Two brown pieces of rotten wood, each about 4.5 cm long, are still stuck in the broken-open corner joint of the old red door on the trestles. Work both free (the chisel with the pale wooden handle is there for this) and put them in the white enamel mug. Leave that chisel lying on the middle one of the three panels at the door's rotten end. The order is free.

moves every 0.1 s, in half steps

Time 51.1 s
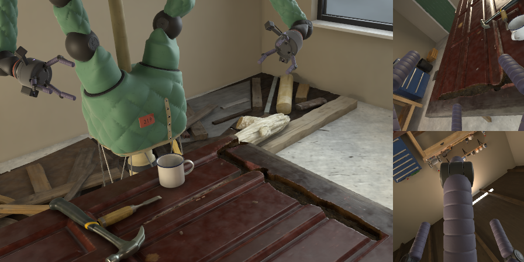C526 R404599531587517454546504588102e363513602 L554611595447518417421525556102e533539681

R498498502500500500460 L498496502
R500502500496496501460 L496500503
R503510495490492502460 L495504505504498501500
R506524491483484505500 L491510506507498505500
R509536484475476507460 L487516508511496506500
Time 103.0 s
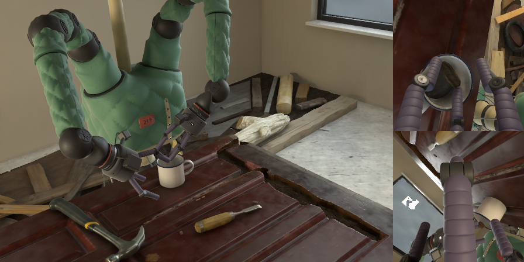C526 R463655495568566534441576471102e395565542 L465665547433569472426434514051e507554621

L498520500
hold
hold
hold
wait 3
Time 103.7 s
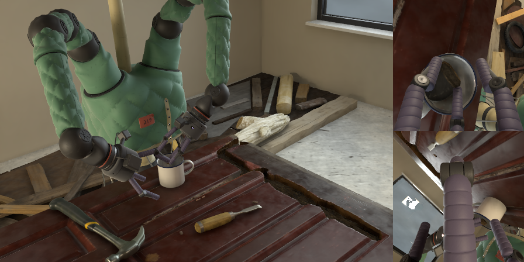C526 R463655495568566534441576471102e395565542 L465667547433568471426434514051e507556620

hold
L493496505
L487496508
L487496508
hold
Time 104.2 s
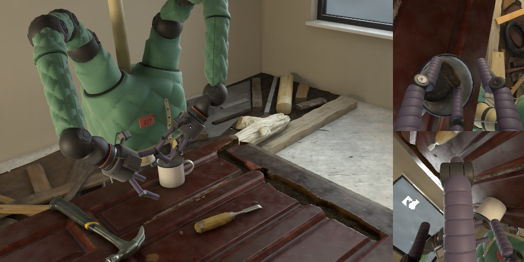C526 R463655495568566534441576471102e395565542 L463667548433568471426434514051e507556620

hold
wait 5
L501496504500502500512
hold
hold
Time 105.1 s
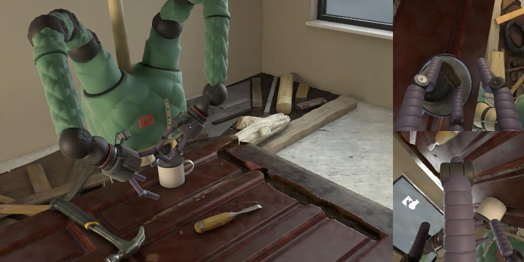C526 R463655495568566534441576471102e395565542 L463667548433568472427434514052e506556620

hold
hold
hold
L501490504
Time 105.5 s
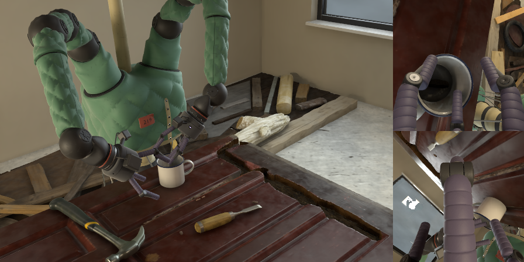C526 R463655495568566534441576471102e395565542 L463667548433568472427434514063e507556620

L510468508
L521448516500504498500
L537448534503514491500
L546464553505524485500
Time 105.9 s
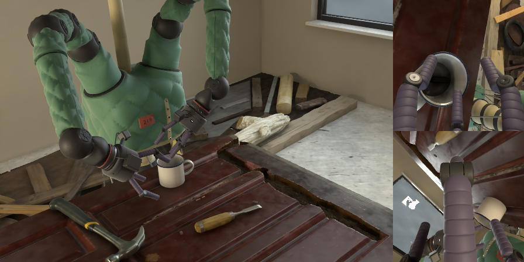C526 R463655495568566534441576471102e395565542 L466661550433569473426435516063e507551623

L555482567507534481500
L560492572508538478500
L563500578508542478500
L566506582510544476500
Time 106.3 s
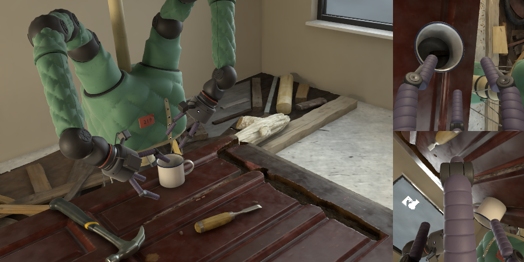C526 R463655495568566534441576471102e395565542 L474659560437577488423442528063e510547627

L571516587510544476500
L578524592510544476500
L583538597510544476500
L587548600510544476500
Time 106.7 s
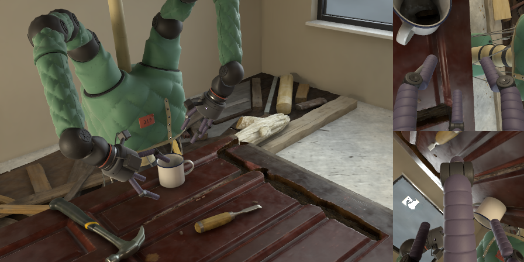C526 R463655495568566534441576471102e395565542 L486663574447584505425450543063e513546629

L590558602510544474500
L592560603510544474500
L590562604508544474500
L587562596508540476500
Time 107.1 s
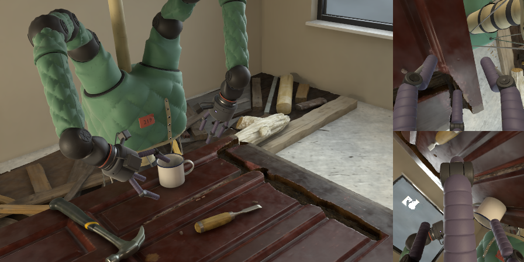C526 R463655495568566534441576471102e395565542 L500672590461590520431457558063e517548632

L567562577507532482500
L546558553506524487500
L524540530
L511522514
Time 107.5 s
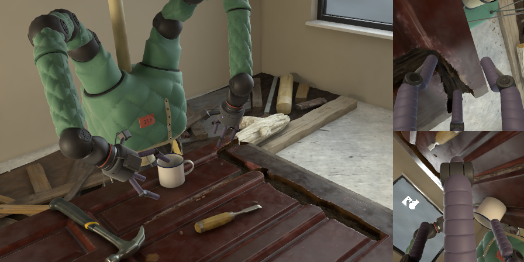C526 R463655495568566534441576471102e395565542 L509681599472592528437460567063e521553633

hold
hold
hold
L500500502
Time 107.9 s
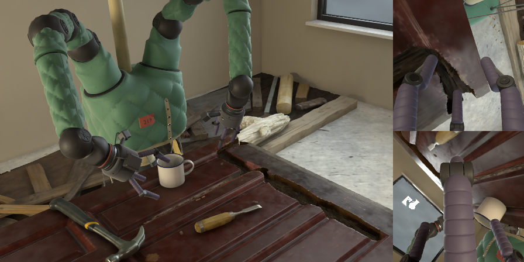C526 R463655495568566534441576471102e395565542 L509682600473592529437461567063e521554632

L499512504
L497524507
L496532509
L495530507
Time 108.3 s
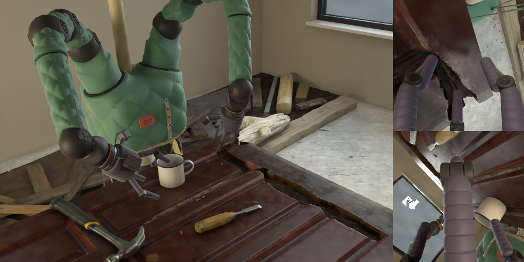C526 R463655495568566534441576471102e395565542 L509686601473592529437461567063e521556631

L497524507
L497520507
L497514505
hold
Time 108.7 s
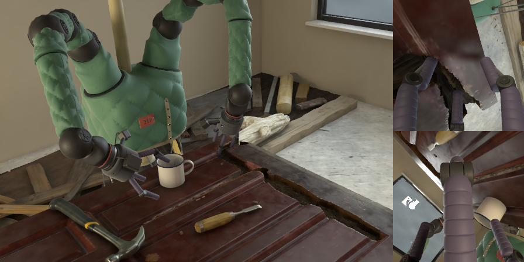C526 R463655495568566534441576471102e395565542 L508690601473592529437461567063e522559630

hold
hold
L501498504500500498484
hold
hold
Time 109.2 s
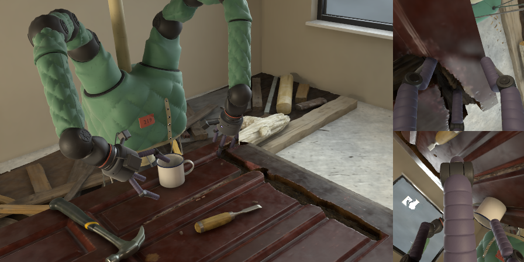C526 R463655495568566534441576471102e395565542 L508690601474592529437461567063e522559630

hold
hold
hold
hold
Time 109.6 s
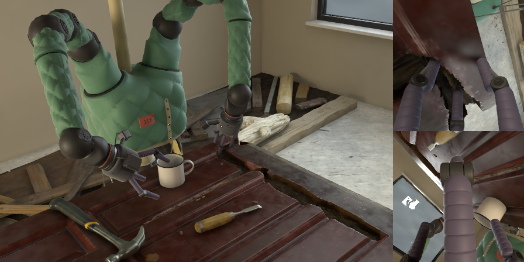C526 R463655495568566534441576471102e395565542 L508690601474592529437461567054e522559630

hold
hold
L500498502500500500504
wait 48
L500486502
L502474500
L501456496498498502500
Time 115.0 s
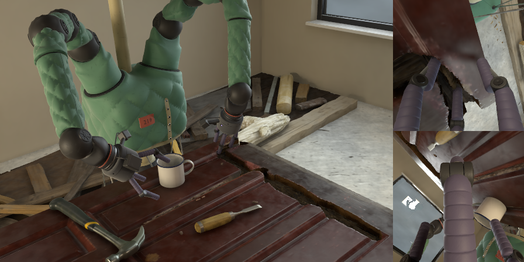C526 R463655495568566534441576471102e395565542 L508688601474592529437461567054e522558631

L498444488499494504500
L478434469497484509500
L454428447495474515500
L432426429492464522500
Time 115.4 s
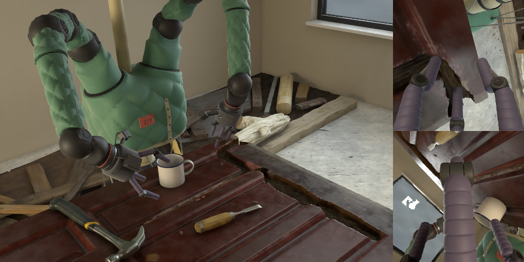C526 R463655495568566534441576471102e395565542 L505678595467591524433459562054e520552632

L422424419490458526500
L419422413490456526500
L419422411491454528500
L419424411491454528500
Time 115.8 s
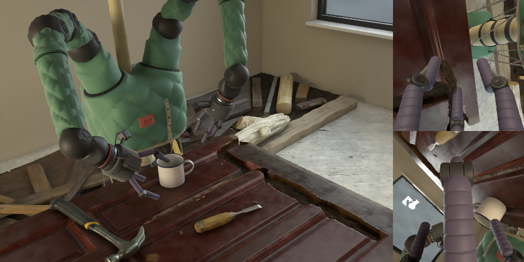C526 R463655495568566534441576471102e395565542 L492667582451587511426453547054e516547632

L419428411489454528500
L416440407489454526500
L416454405489454526500
L413474402491454528500
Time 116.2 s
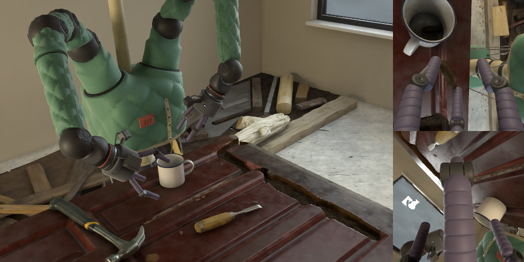C526 R463655495568566534441576471102e395565542 L479658566439579493423444531054e512544631

L413492400491454528500
L418506405490458526500
L428516416492462522500
L449528440493472516500
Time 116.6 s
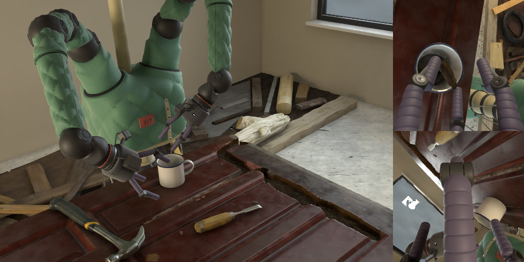C526 R463655495568566534441576471102e395565542 L466659551433570476426435517054e508549624

L469538465
L485540484
L495534495
L498522500
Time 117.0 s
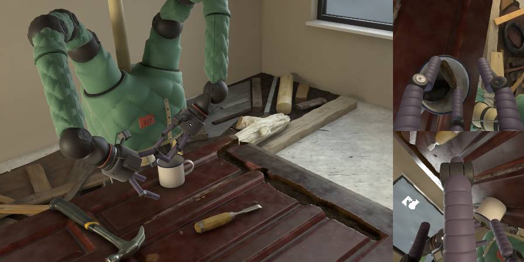C526 R463655495568566534441575471102e395564542 L463665548432568471427433515054e506554621

hold
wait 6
L500496502500500500510
hold
hold
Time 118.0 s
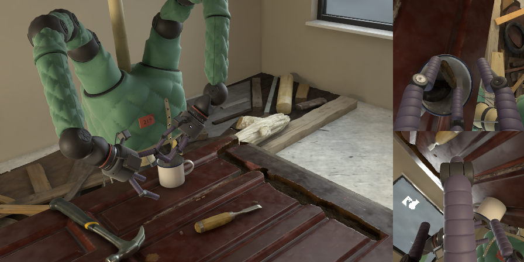C526 R463655495568566534441576471102e395565542 L463666548433568471427433514054e507555620

hold
hold
hold
hold
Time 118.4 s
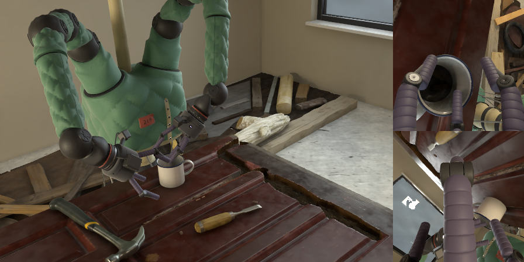C526 R463655495568566534441576471102e395565542 L463666548433568471427433514064e507555620

L505482505
L512460508500500500538
L527436513
L542420521
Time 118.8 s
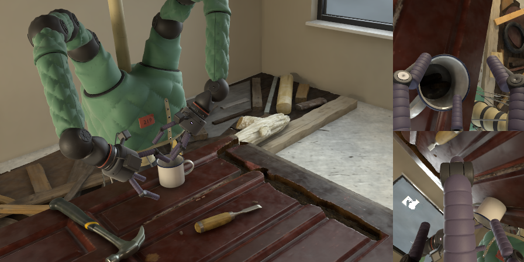C526 R463655495568566534441576471102e395565542 L465662548433568471427433514087e507552622

L556412527
L567408533
L565416531500500500500
L558428528
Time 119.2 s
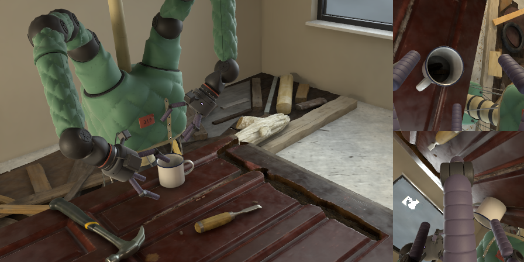C526 R463655495568566534441576471102e395565542 L474648552433568471427434514102e510543631

L540450519
hold
L509488506
hold
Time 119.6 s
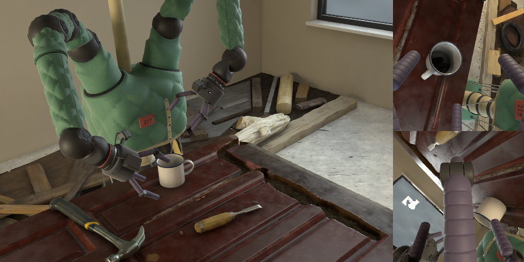C526 R463655495568566534441576471102e395565542 L479642555433568471427434514102e511539635

hold
hold
hold
hold
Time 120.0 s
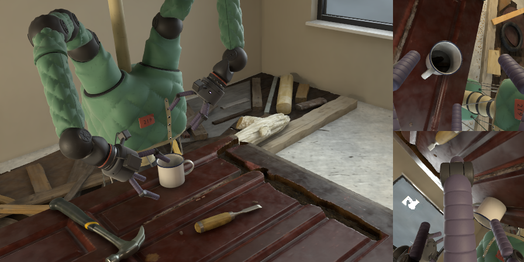C526 R463655495568566534441576471102e395565542 L480642555433568471427434514102e511539635

hold
hold
hold
hold
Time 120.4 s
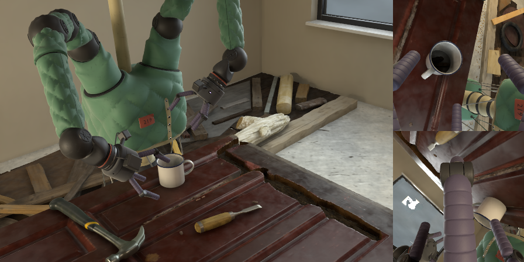C526 R463655495568566534441576471102e395565542 L480642555433568471427434514102e511539635

done
